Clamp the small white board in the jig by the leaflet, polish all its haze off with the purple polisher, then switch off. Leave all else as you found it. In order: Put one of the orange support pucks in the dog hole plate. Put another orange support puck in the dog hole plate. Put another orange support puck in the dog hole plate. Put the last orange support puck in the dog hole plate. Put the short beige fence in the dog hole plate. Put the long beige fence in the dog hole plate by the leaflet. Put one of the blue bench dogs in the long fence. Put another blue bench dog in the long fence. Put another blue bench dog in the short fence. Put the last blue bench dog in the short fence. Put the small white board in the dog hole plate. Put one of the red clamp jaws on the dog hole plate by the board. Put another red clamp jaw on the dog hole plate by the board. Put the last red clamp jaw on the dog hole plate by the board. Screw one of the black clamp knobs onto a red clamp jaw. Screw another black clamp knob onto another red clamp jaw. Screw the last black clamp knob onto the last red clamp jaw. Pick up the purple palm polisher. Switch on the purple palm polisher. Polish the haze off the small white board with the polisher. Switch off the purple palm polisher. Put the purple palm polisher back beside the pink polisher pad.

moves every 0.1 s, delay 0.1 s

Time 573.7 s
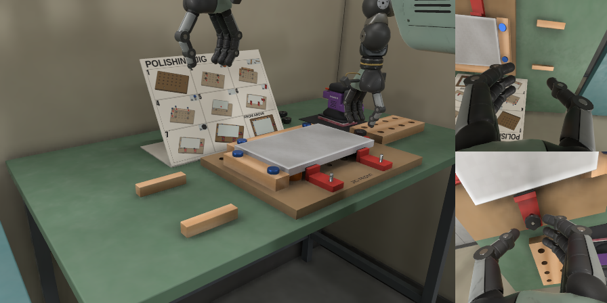C521 R603576518500600500455500589040t500471645i523527647m500528647r477527646e671476523 L493524443500600501420500440053t500537645i523465646m500465646r477465646e467442376

R501494499
hold
hold
hold
hold
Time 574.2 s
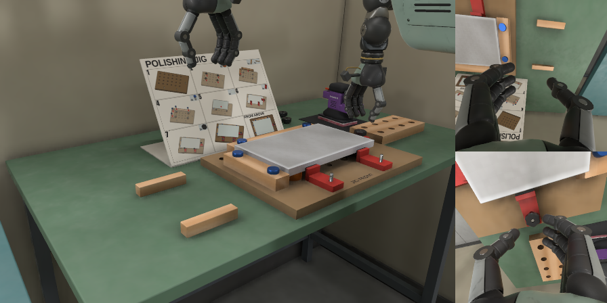C521 R603574518500600500455500589039t500471645i523527647m500528647r477527646e671474523 L493524443500600501420500440053t500537645i523465646m500465646r477465646e467443376

B500499502
B499495509
B497489519
B495483530
B494478539
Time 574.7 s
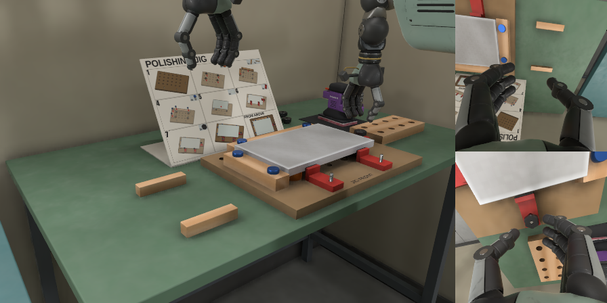C521 R601574518501600500452500588039t500471645i523527647m500528647r477527646e668474527 L494524439500600500423501436053t500537645i523465646m500465646r477465646e472443369

B493473549
B492468557
B492463565
B492460570
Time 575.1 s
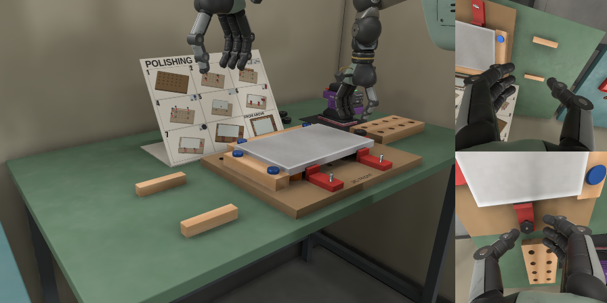C521 R595574518500600500439500579039t500471645i523527647m500528647r477527646e659474538 L502524424500600501434501425053t500537645i523465646m500465646r477465646e492443350

B491458574
B490457578
R502499500 B490456580
B491456579
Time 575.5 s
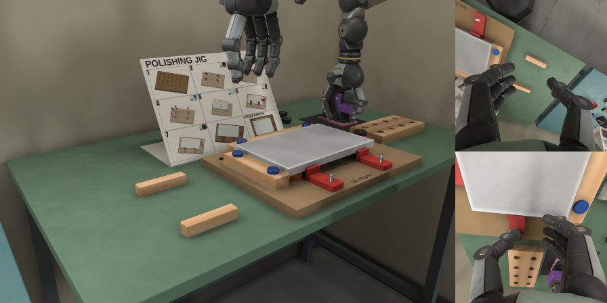C521 R585574517500600500420500561039t500471645i523527647m500528647r477527646e642474551 L518524402500600501455501411053t500537645i523465646m500465646r477465646e524443329

B491456578
B491457576
B491460570
B492464564
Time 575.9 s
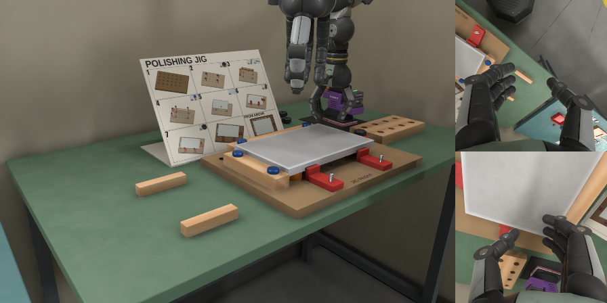C521 R576574514500600500409500541039t500471645i523527647m500528647r477527646e624474560 L537524387500600501476500403053t500537645i523465646m500465646r477465646e559443317

B493467559
B493472550
B494477542
B496483531
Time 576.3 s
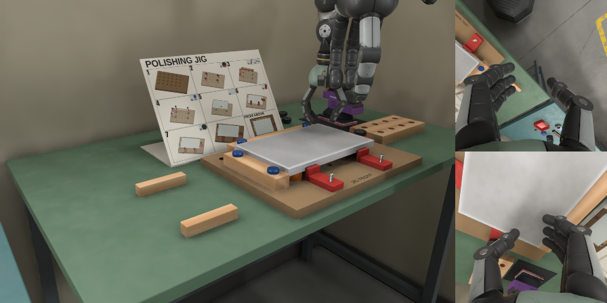C521 R570574510500600500404500526039t500471645i523527647m500528647r477527646e611474564 L552524379500600500492500400053t500537645i523465646m500465646r477465646e584443314

B497489521
B498495510
hold
hold
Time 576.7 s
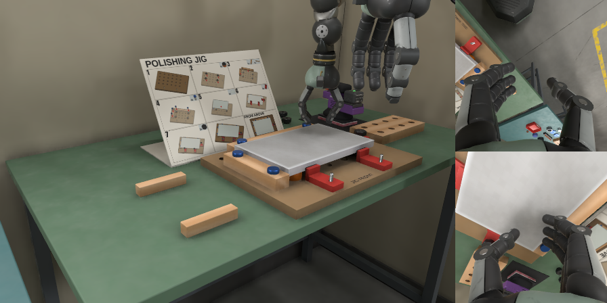C521 R569574509500600500403500522039t500471645i523527647m500528647r477527646e607474564 L556524377500600500496500400053t500537645i523465646m500465646r477465646e591443313

hold
hold
hold
R499501519500489500500t500498500i500502500m500502500r500503500
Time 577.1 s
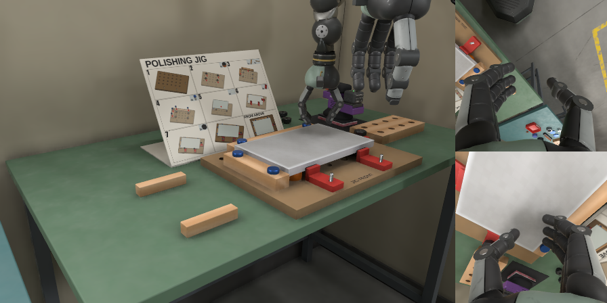C521 R569574509500600500403500522039t500471645i523527647m500528647r477527646e607474564 L555524377500600500496500400053t500537645i523465646m500465646r477465646e591443313

R497502538500478500500t500495500i500505500m500504500r500505500
R495504554500470500500
R494504563500464500500e526493518
R494505566500461500500e524492515
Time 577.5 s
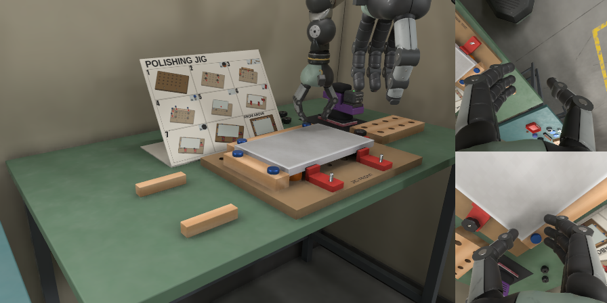C521 R566576527500600500401501488046t500467645i523531647m500531647r477531647e618472572 L555524377500600501496501400053t500537645i523465646m500465646r477465646e591443313

R493504564500461500500e519493510
R493505565500461500500e515493507
R493505563500462501500
R493505564500461501500
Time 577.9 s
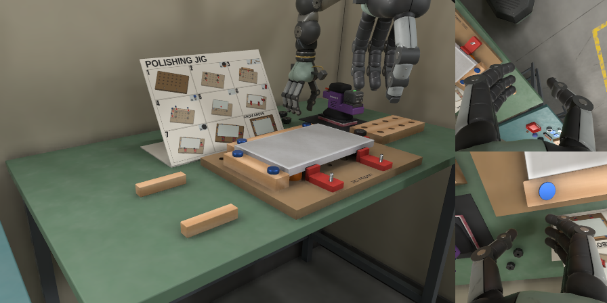C521 R563578555501600500424500435048t500466645i523532647m500532647r477532647e625469576 L556524377500600500496500400053t500537645i523465646m500465646r477465646e590442313

R493504564500461500500
R494504563501462500500
R493503561501463501500
R494503553501468501500e485510493
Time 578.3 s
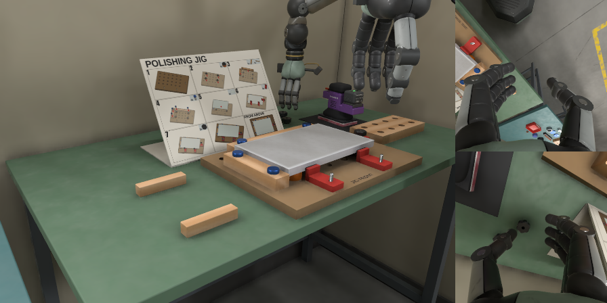C521 R560580583501600499471500404048t500466645i523532647m500532647r477532647e623470574 L556524377500600500496500400053t500537645i523465646m500465646r477465646e591442313

R495503543501474501500e484515492
R498502532501480500500e484510490
R498501522500485500500e484506489
R499500513500491501500e489506494
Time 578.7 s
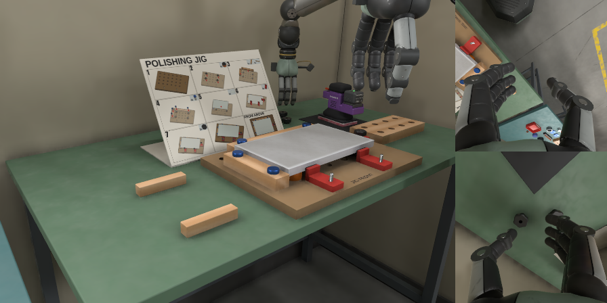C521 R558582602501600499509499400048t500466645i523532647m500532647r477532647e617474571 L556524377500600500496500400053t500537645i523465646m500465646r477465646e591443313

R501499505
R501499501501499500500
hold
hold
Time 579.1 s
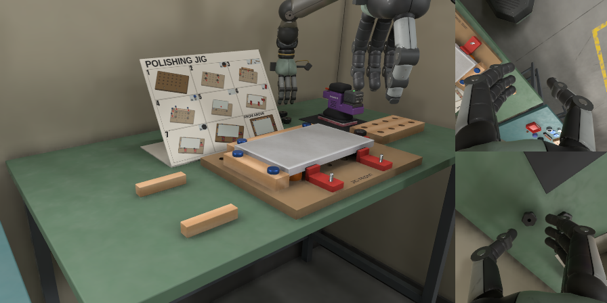C521 R557582603500600500513500401048t500466645i523532647m500532647r477532647e616475570 L556524377500600500496500400053t500537645i523465646m500465646r477465646e591443313

hold
hold
R502498499
hold
R501498498
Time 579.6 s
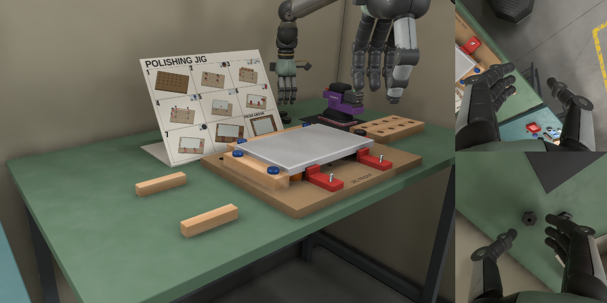C521 R558582603500600500512500401048t500466645i523532647m500532647r477532647e616474570 L556524377500600500496500400053t500537645i523465646m500465646r477465646e591443313

hold
R501499499
hold
R501500499500498500500
